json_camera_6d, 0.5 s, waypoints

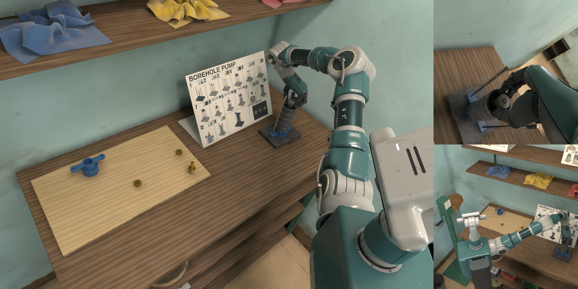R 305 -173 1179, -12 68 73, 95 30 -12, 24, tips 14 28 124, 24 66 125, 6 66 125, -9 40 63, -21 39 56. Base. Camera 886, 12 -68 -72
{"arm": {"position": [0.305, -0.173, 1.179], "rotation": [0.301, -0.671, 0.677, 0.946, 0.300, -0.124], "gripper": 0.024, "thumb": [0.014, 0.028, 0.124], "index": [0.024, 0.066, 0.125], "middle": [0.006, 0.066, 0.125], "ring": [-0.009, 0.040, 0.063], "little": [-0.021, 0.039, 0.056]}, "base": [0.000, 0.000, 0.000]}

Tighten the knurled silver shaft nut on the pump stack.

{"arm": {"position": [0.306, -0.173, 1.177], "rotation": [-0.387, -0.703, 0.596, 0.914, -0.209, 0.347], "gripper": 0.021, "thumb": [0.015, 0.028, 0.124], "index": [0.024, 0.064, 0.125], "middle": [0.006, 0.065, 0.125], "ring": [-0.010, 0.040, 0.066], "little": [-0.021, 0.039, 0.059]}, "base": [0.000, 0.000, 0.000]}
